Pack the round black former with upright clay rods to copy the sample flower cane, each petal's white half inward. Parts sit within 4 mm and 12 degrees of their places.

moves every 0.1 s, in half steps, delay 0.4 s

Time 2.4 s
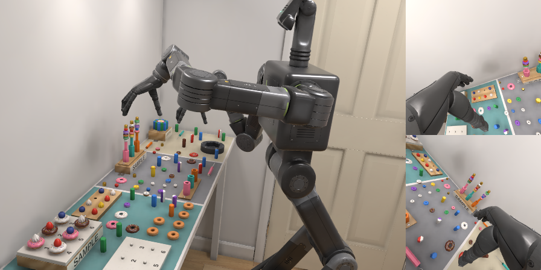C520 R496622639500600500400500492096t515488623i521606624m504606625r487607622l472604602e561637637 L453591559500600500600500508096t515512623i521394624m504394625r487393622l472396602e500552485

Ri499500500m500493500r500499500
Ri497500500m500467494r500480501l501492504
Ri495500500m501445473r501448487l503463506
Ri495500500m502449457r502438457l507439486
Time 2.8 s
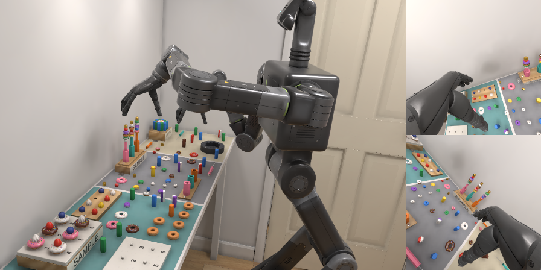C520 R496622639500600500400500493096t515488623i521606624m504606625r487607622l472604602e561637637 L453591559500600500600500508096t515512623i521394624m504394625r487393622l472396602e500552485

Rm502473461r502459447l506447460
Rm501492478r502486461l505474456
Rm500497492r501498487l500496474
Rm500499495r500500498l500500491
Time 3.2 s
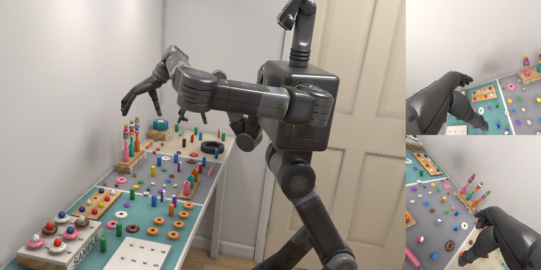C520 R496622639500600500400500493079t515488623i517605624m504560609r488567616l474579609e561637637 L453591559500600500600500508096t515512623i521394624m504394625r487393622l472396602e500552485

Rr500500498
Rr500501497l500500496
Rr500500498l500501497
Rr500500499l500500498
